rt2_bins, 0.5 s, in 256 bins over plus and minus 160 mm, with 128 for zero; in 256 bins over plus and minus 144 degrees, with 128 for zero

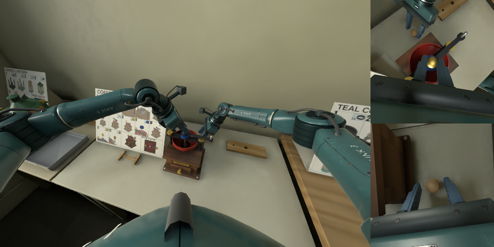R 592 -103 49, 8 48 -87, 99 -17 0, 48. L 469 -12 220, 19 -51 -84, -94 -34 0, 21. Base. Head -2 41. Camera 114 -3 557, 75 -2 -66, -3 -100 0

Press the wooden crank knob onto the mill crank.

0 128 128 115 128 128 128 143 128 128 133 128 128 128 184 128 128 128 128 128
